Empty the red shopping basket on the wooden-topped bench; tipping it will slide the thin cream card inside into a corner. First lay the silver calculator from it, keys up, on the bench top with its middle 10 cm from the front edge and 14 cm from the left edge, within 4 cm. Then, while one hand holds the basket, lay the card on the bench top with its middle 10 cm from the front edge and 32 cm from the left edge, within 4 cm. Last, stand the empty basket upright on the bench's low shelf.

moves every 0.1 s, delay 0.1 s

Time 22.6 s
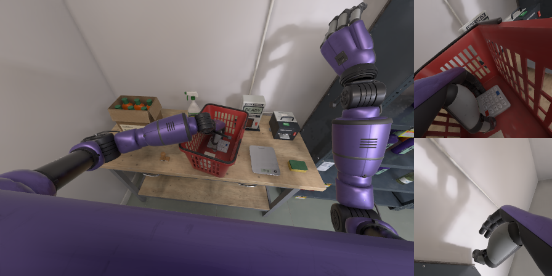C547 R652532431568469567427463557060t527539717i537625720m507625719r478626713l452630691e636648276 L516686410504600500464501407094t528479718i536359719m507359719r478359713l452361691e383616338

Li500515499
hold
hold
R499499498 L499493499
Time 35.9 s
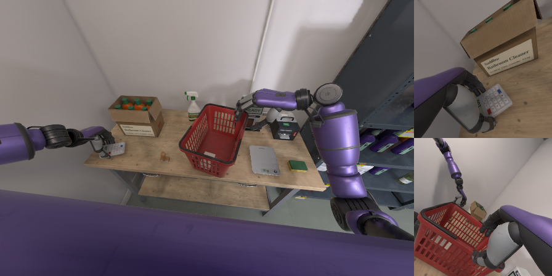C547 R550622391459590516416456532072t526533717i537631720m507631719r478632713l452635691e637644283 L331682391504600503526502403094t526478718i537358720m507358719r478359713l452361691e287551255

L492511498
L499509498
L501507498
hold
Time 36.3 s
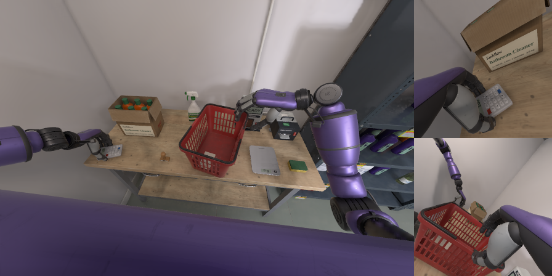C547 R550622391459590516416456532072t526533717i537631720m507631719r478632713l452635691e637643283 L328687390504600503525502403094t526478718i537358720m507358719r478359713l452361691e287553255

hold
L499500499500500500500
hold
hold
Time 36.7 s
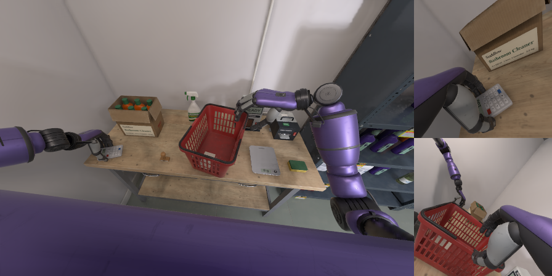C547 R550622391459590516416456532072t526533717i537631720m507631719r478632713l452635691e637643283 L328687390503600503526502403094t526478718i537358720m507358719r478359713l452361691e287553255

R498509499t500506500i500495500m500496500r500496500l500497500 L500501498t500478498i499512499m500507499r501503500
R497520499i500494500m500495500r500495500l500496500 Lt500493500i500504500m500502500r500501500
R497530499t500506500i500494500m500495500r500495500l500496500 Lt500501500i500499500m500499500r500499500l500499500
R497534500t500504500i500494500m500495500r500495500l500496500 Lt500502500i500498500m500498500r500498500l500497500
